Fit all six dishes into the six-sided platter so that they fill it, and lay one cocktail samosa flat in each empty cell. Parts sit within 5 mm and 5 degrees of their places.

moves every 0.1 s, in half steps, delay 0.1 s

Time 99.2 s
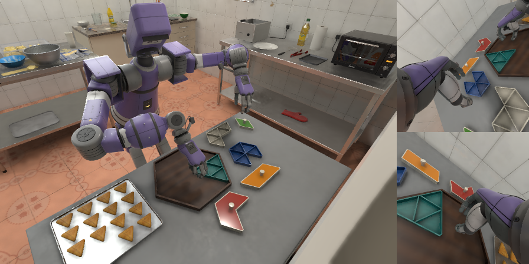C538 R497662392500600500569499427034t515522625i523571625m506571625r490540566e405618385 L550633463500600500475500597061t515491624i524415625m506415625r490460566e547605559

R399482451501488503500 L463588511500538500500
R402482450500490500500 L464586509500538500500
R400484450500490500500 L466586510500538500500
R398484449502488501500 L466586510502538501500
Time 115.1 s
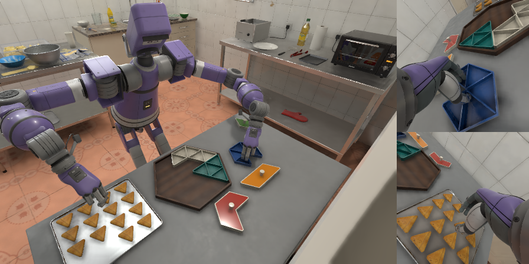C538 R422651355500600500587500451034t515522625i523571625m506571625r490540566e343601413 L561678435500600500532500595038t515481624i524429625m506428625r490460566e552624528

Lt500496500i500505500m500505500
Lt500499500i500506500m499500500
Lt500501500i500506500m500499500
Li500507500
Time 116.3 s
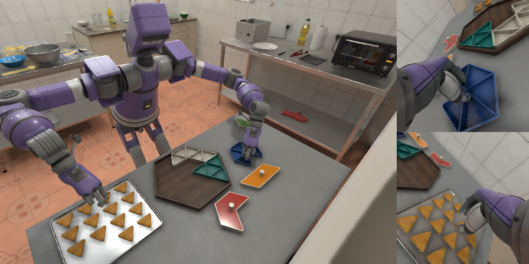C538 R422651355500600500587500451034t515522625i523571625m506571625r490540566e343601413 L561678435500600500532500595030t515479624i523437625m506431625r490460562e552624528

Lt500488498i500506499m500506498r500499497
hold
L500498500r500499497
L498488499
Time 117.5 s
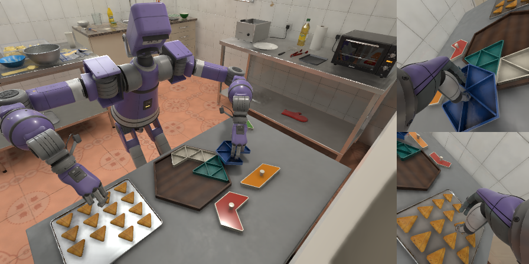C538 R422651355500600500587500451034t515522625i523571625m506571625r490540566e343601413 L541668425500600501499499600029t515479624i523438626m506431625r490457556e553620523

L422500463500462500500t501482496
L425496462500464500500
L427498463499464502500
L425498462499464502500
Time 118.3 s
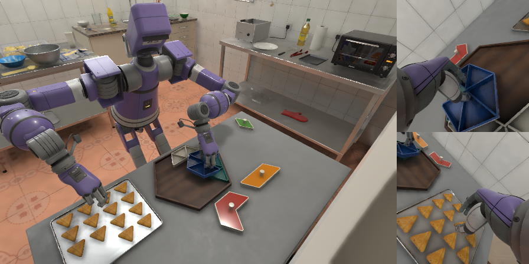C538 R422651355500600500587500451034t515522625i523571625m506571625r490540566e343601413 L508668409499600500447500585028t515479624i523439625m507432625r490457556e542628490

L441506470500472500500e451510428
L458510481500480500500e461512453
L475508487500488500500e475506474
L489506495500494500500
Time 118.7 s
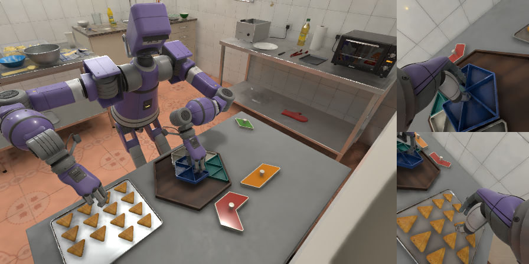C538 R422651355500600500587500451034t515522625i523571625m506571625r490540566e343601413 L499670404500600500434500575028t515479624i523439625m507432625r490457556e533630479

hold
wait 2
Li500507498m498509497
hold
hold
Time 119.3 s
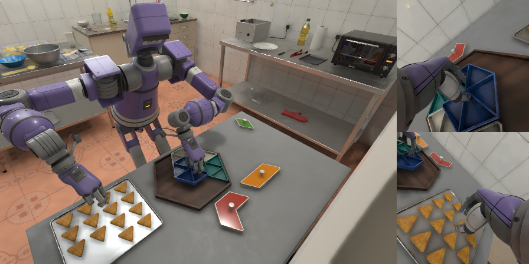C538 R422651355500600500587500451034t515522625i523571625m506571625r490540566e343601413 L499670404500600500434500575028t515479624i523439625m507432625r490457556e533630479

L500500500
L500502500
L500506500500498500500
L500508500
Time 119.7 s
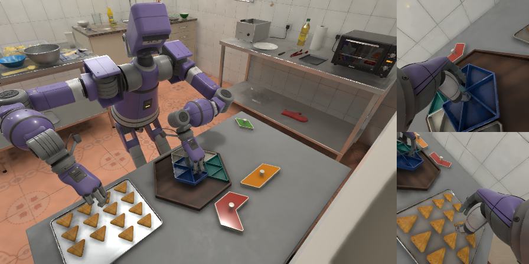C538 R422651355500600500587500451034t515522625i523571625m506571625r490540566e343601413 L499671404500600500433500574028t515479624i523439626m506432625r490457556e533631479

L498510499
L500510500
L500510500i499510497m500508497
L500510500
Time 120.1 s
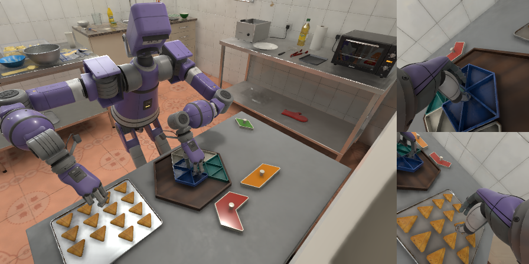C538 R422651355500600500587500451034t515522625i523571625m506571625r490540566e343601413 L498673404500600500433500574028t515479624i523439625m507432625r490457556e532632479

L500510500
L500510500
L500510500
L500510500
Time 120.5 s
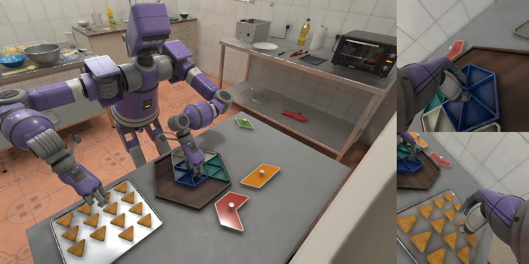C538 R422651355500600500587500451034t515522625i523571625m506571625r490540566e343601413 L498675404500600500433500574028t515479624i523439625m507432625r490457556e532633479

L500508500
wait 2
L500500500
Lt502486497i499507498m499506498
Lt500495499i500502499m500502499
Lt500501500i500499500m500499500
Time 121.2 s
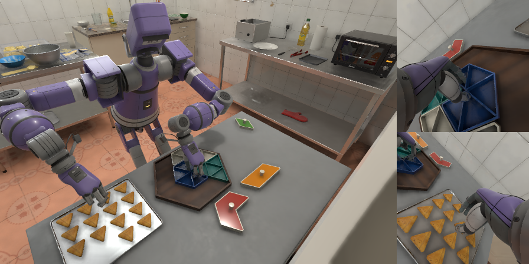C538 R422651355500600500587500451034t515522625i523571625m506571625r490540566e343601413 L498676404500600500433500574030t515480624i523439625m508432625r490457556e532634479

Lt500501500i500499500m500499500
Lt500502500i500498500m500498500
Lt500502500i500498500m500498500
Lt500505500i500492500m500494500r500501502
Lt500506500i500485500m499493500r500501505
Lt500505500i500488500m499496500r500503506
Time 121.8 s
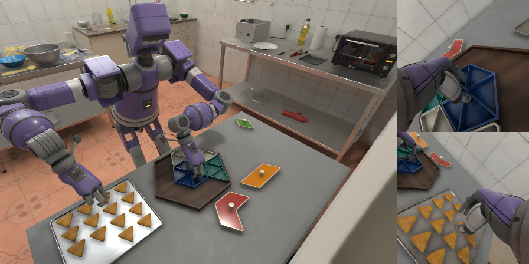C538 R422651355500600500587500451034t515522625i523571625m506571625r490540566e343601413 L498676404500600500433500574039t515484624i523432626m508427625r490458557e532634479

Lt500501500i501495500m499499500r500502506
R502500501 L500496500t500497500r500501505
R511502501 L500486500t500495500
R526504502 L504472502i500503500m500503500r500500502
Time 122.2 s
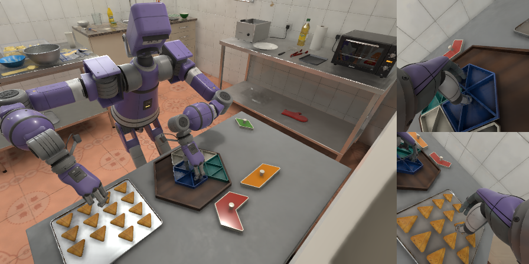C538 R422651355500600500587500451034t515522625i523571625m506571625r490540566e344601412 L498676404500600500433500574046t515485624i524424626m507424625r490460564e532633479

R552506504 L521454504500504500500t500494500i500505500m500505500
R576508505500502500500 L545444509500508500500
R593510507 L573454515500512500500t500495499e548464547
R599512508500502500500 L597472520500514500500t500499500e554470566
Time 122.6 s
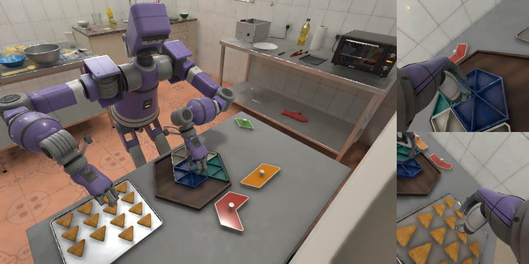C538 R435653356500600500587500450034t515522625i523571625m506571625r490540566e352604404 L505666405500600500436500577035t515479624i524429626m507429625r490460566e539627484

R606512508 L607482523500516500500e552476575
R606512508498502499500 L607484523500516500500e543480575
R604510508498502499500 L608482521500516500500e535480572
R602512507500502500500 L605486522500516500500t500499500e527482565
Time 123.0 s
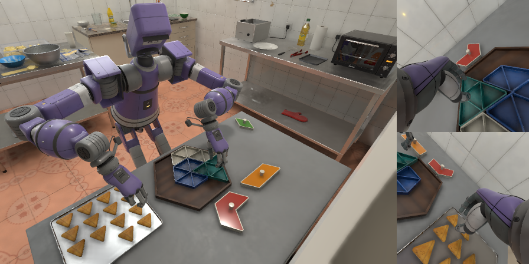C538 R457655357500600500586500449034t515522625i523571625m506571625r490540566e368609393 L528661410500600500446500584034t515478624i524429626m507429625r490460566e548623500

R604512508500502500500 L605484522500516500500e521482560
R606512507 L610482522500516500500e518480554
R604512508498502499500 L608484521500516500500
R606514508 L608484521500516500500
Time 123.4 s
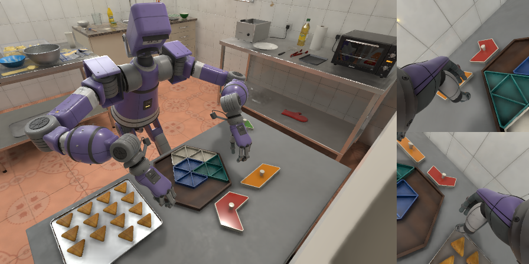C538 R480658359500600500585500448034t515522625i523571625m506571625r490540566e388613386 L551658415500600500456500590034t515478624i524429626m507429625r490460566e552619512

R606512508498502499500e602510489 L607484523500518500500
R604512508500504500500e601504495 L607486523500518500500
R605512506e604506503 L607484523498516499500
R604514508498502499500e605506510 L604486521499516497500
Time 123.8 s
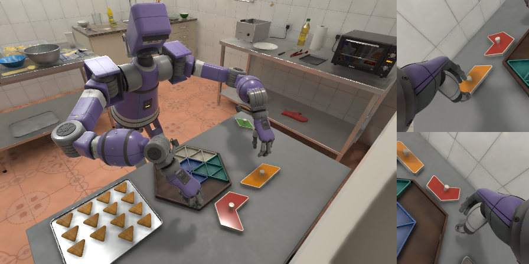C538 R502661360500600501584501446034t515522625i523571625m506571625r490540566e410615385 L574655419499600500468499595034t515478624i524429626m507429625r490460566e553616515

R604512508 L597490520501516498500
R600514506498502499500 L586496516501514498500
R591516506 L562500511500510500500
R580518507 L538506508
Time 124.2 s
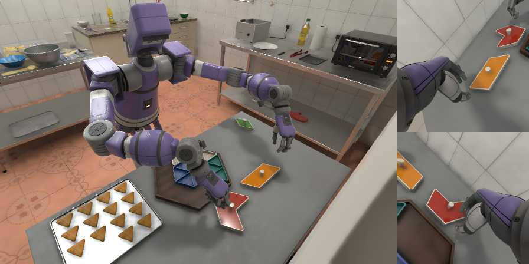C538 R525664362499600500584501445034t515522625i523571625m506571625r490540566e433616391 L594653423499600500478500598034t515478624i524429626m507429625r490460566e552614508

R554516505 L518506505501502498500
R530514502 L504502502
R513508497
hold
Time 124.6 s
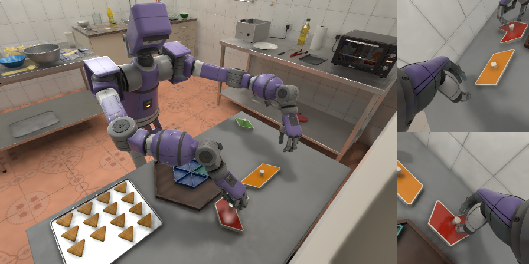C538 R535667363500600500584500445034t515522625i523571625m506571625r490540566e442617395 L597654424499600500480500598034t515478624i524429626m507429625r490460566e552614507

R500500500500502500500
hold
hold
hold
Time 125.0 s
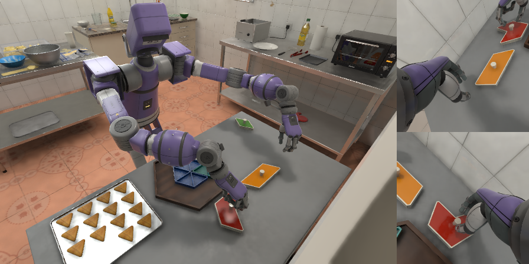C538 R535667363500600500583500444034t515522625i523571625m506571625r490540566e442617395 L597654424500600500480499598034t515478624i524429626m507429625r490460566e552614507

hold
R500510500
R500520500
R500526500
R500522500
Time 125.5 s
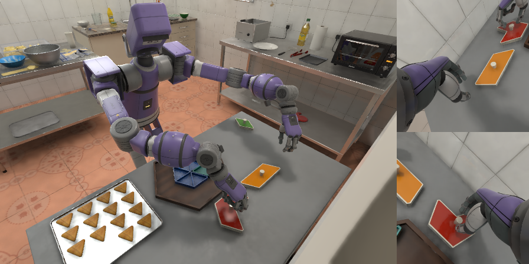C538 R535670363500600500583500444034t515522625i523571625m506571625r490540566e442619396 L597654424500600500480499598034t515478624i524429626m507429625r490460566e552614507

R500514500
hold
hold
Rt500505500i500498500m500498500
Rt500507500i500495500m500496500
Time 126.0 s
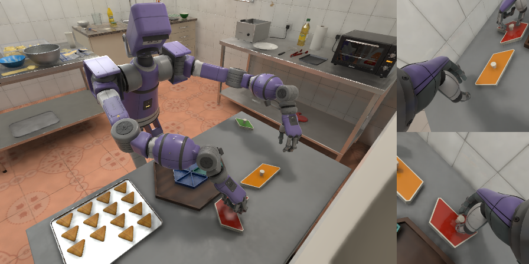C538 R535672363500600500583500444032t515524625i523571625m506571625r490540566e442620396 L597654424500600500480499598034t515478624i524429626m507429625r490460566e552614507

hold
Rt500506500i500495500m500496501
Rt500505500i500495500m500496501
Rt500499500i500495500m500495500
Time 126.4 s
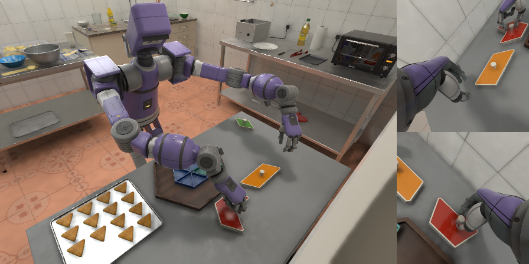C538 R535672363500600500583500444019t515531625i523564625m506565626r490540566e442620396 L597654424500600500480499598034t515478624i524429626m507429625r490460566e552614507

Ri500495500m500494500
Ri500495500m500494500
Rt500499500i500499500m500494500
Ri500501500m500494500
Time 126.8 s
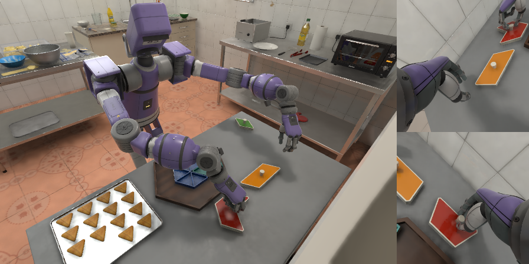C538 R535672363500600500583500444016t515528625i523559626m506558626r490540566e442620396 L597654424500600500480499598034t515478624i524429626m507429625r490460566e552614507

Rt500503499i500499499m500499499
Rt501508498i500496499m500498498r500500499
Rr500500497
Rm500497499
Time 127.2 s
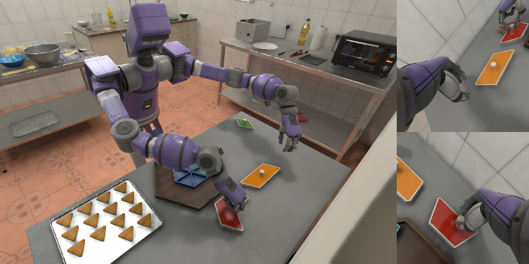C538 R535672363500600500583500444013t515530624i524558625m506557625r490540564e442620396 L597654424500600500480499598034t515478624i524429626m507429625r490460566e552614507

Rt500507498i499497499m500496498r500500497
Rt500508498i499496499r500500497
hold
R500498500r500501497
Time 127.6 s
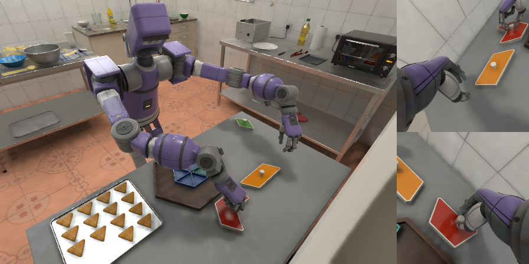C538 R535672363500600500583500444013t515530624i524558625m506557625r490540561e442620396 L597654424500600500480499598034t515478624i524429626m507429625r490460566e552614507

R499488502
R495474502500498500500
R480456508500490500500t501509498r500501498e468478479
R462450517500480500500t501510497i499495498m500496498e448478469
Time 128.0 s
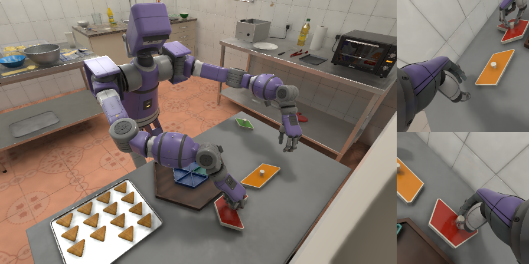C538 R533667364500600500585500447013t515530624i524558625m506557625r490542558e440617394 L597654424499600500480499598034t515478624i524429626m507429625r490460566e552614507

R445460524500472500500t501509498m500496499r500501498e427488468
R435480527500468500500m500496498e419498470
R429492529502464501500t501511497m499495498r500501499e420504476
R428496531502462501500i499494498e420506482
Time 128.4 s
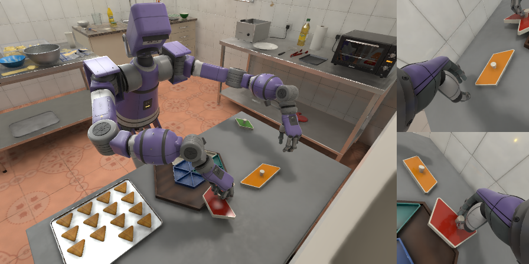C538 R520662369500600499595500468012t515530624i524558625m506557625r490543556e423616387 L597654424499600500480499598034t515478624i524429626m507429625r490460566e552614507

R429498534503464499500e424504486
R427498533503464499500
R428498531502462501500
R428498531500462500500
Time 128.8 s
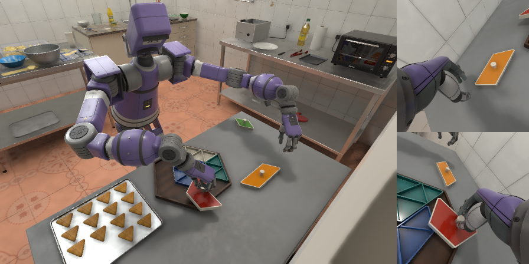C538 R505661376501600500600499494012t515531624i524558625m506557625r490543556e407617385 L597654424500600500480499598034t515478624i524429626m507429625r490460566e552614507

R430500532500464500500
R427498533502464501500
R428500531502464501500
R431500530502464501500
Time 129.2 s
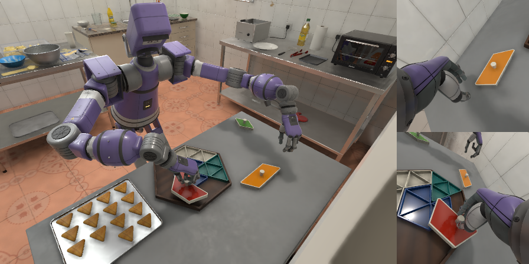C538 R490661383501600500598499521012t515531624i524558625m506557625r490543556e393618386 L597654424499600500480499598034t515478624i524429626m507429625r490460566e552614507

R436504528501468503500e452492507
R445506524502472501500
R462508517502478501500
R477510511500486500500
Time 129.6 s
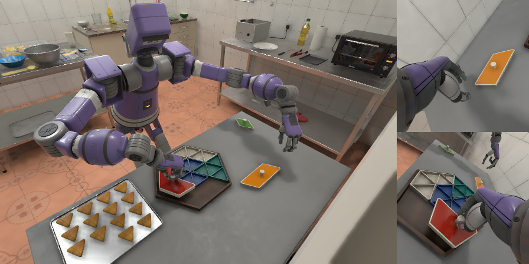C538 R478663388501600500591499540012t515531624i524558625m506557625r490543556e385617388 L597654424500600500480499598034t515478624i524429626m507429625r490460566e552614507

R490506506
hold
hold
hold
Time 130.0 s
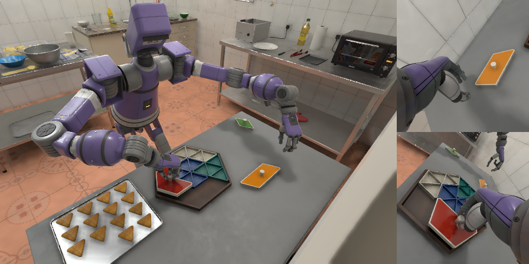C538 R477664389501600500590499543012t515531624i524558625m506557625r490543556e384617388 L597654424500600500480499598034t515478624i524429626m507429625r490460566e552614507

hold
hold
hold
R498500499
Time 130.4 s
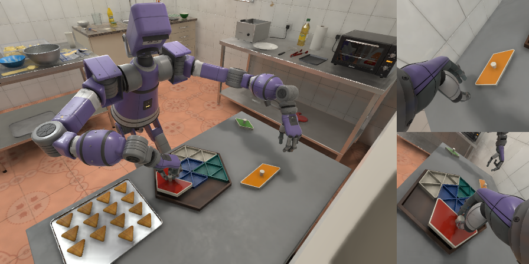C538 R477664389501600500590499543012t515531624i524558625m506557625r490543556e384617388 L597654424500600500480499598034t515478624i524429626m507429625r490460566e552614507

R499502497
R500504496500502500500
R501506498
R500508500
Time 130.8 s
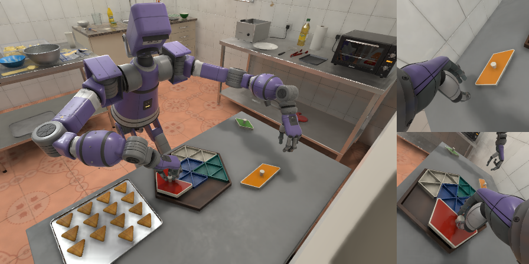C538 R477665388501600500591499542012t515531624i524558625m506557625r490543556e384618388 L597654424500600500480499598034t515478624i524429626m507429625r490460566e552614507

R500508500i499493497m500497498
R500508500
R499508502
R500508500
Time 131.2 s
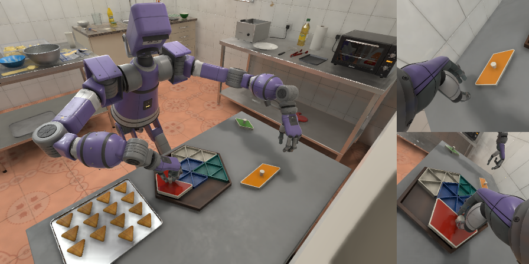C538 R477667388501600500591499542012t515531624i524557625m506557625r490543556e384619388 L597654424500600500480499598034t515478624i524429626m507429625r490460566e552614507

R500508500
R500508500
R500508500
R500508500
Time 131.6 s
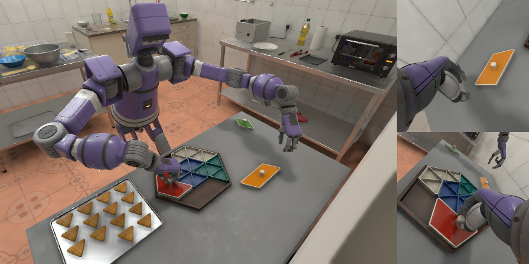C538 R477669388501600500591499542012t514531624i524557625m506557625r490543556e384619388 L597654424500600500480499598034t515478624i524429626m507429625r490460566e552614507

R499508502
R499506502
hold
hold
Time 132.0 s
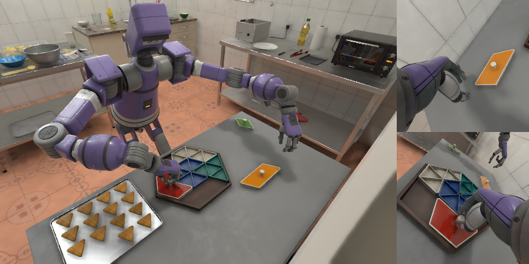C538 R477670388501600500591499542014t514529625i525558625m506558625r490543556e384620389 L597654424500600500480499598034t515478624i524429626m507429625r490460566e552614507

hold
Rt501508498i498495499m500498500
Rt500503500i499498500m500499500
Rt500499500i501500500m500501500
Rt500499500i501501500
Rt500498499i500502499m500502499
Rt500498500i500503500m500503500
Rt500495500i500507500m500508500r500499502
Rt501493500i500510500m500511500r500499505
Rt501496500i499508500m500509500r500499505
